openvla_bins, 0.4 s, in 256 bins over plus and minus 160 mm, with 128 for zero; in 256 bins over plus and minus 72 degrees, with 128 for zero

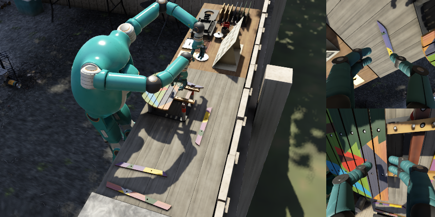R 86 -143 1901, -20 64 74, 90 41 -12, 34, tips 0 -26 144, 12 25 146, -12 25 146. L 235 -351 2086, 1 73 69, -83 39 -40, 39, tips 0 29 145, 12 -27 146, -12 -27 146. Base. Camera 2134, -2 -73 -69

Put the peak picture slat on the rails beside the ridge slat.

120 170 62 124 169 157 77 128 128 128 128 129 128 128 129 128 128 128 128 127 82 84 79 128 128 128 128 128 128 128 128 128 128 128 128
